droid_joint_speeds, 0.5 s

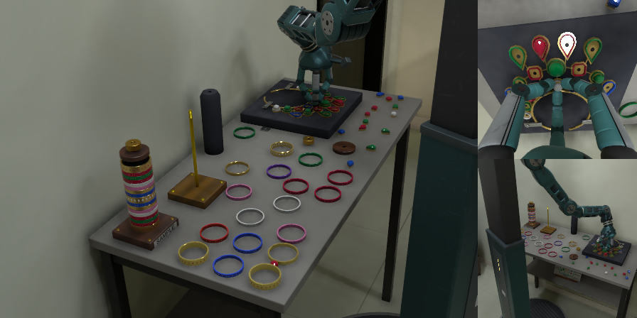R joints 16 29 53 -41 -82 -88, 497 -197 50, 0 0 -100, 22 98 0, 13, tips 0 -14 153, 14 8 153, -13 7 153. Torso joints 777. Base. Camera -603 914 739, 69 -53 -49, -62 -78 -5

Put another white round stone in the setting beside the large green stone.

[0.00, -0.02, 0.08, 0.01, -0.04, -0.04, 0.86, 0.000, -0.007, -0.001, 0.006, 0.004, 0.001, -0.009, 0.005, 0.000, 0.000, 0.000, 0.000, 0.000]
